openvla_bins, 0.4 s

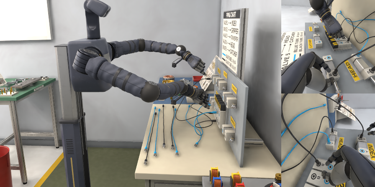R 384 73 1584, 77 64 -1, 24 -27 93, 7, tips 16 32 124, 16 63 126, 7 45 65, -10 41 58, -22 41 53. L 402 -128 1746, 79 61 11, 6 -26 96, 7, tips 16 -32 124, 16 -62 125, 7 -45 64, -10 -43 56, -22 -42 51. Base. Camera 604, -3 -97 -26

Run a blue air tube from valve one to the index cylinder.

108 122 90 130 185 141 21 128 128 128 127 128 128 127 128 132 128 127 131 129 127 132 108 132 161 125 84 114 21 127 128 128 127 127 128 127 130 133 128 130 134 128 130 134 128 128 128
